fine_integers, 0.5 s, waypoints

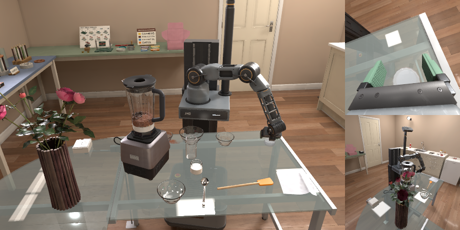R 122 447 46, -70 -4 -71, -4 100 -1, 84. Base. Camera 1635 140 927, -88 -17 -45, -18 98 -3
12193,44712,4553,469,-23606,354,8363,0,0,0

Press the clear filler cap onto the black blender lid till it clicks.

13849,44755,5934,-303,-26779,293,8363,3,0,-3
